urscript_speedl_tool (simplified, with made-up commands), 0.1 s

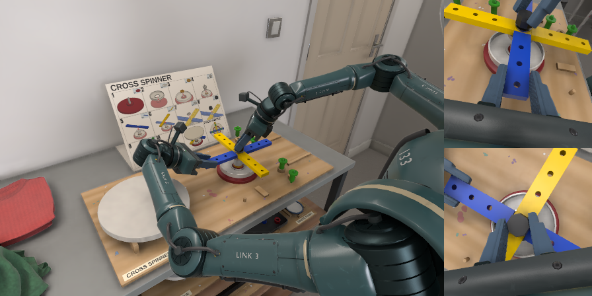R 73 469 754, -49 86 13, 25 0 97, 29. L -23 493 690, 75 44 49, 55 -1 -83, 30. Base. Camera 588, 2 54 84, 100 -3 0

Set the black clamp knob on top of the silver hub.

right: speedl(in_tool([-0.003, 0.001, 0.009, -0.32, -0.08, 0.57]), a=5)
right: rq_move(255)
left: speedl(in_tool([0.000, 0.000, 0.000, 0.00, 0.00, 0.00]), a=5)
left: rq_move(195)
set_base([0.000, 0.000, 0.00])
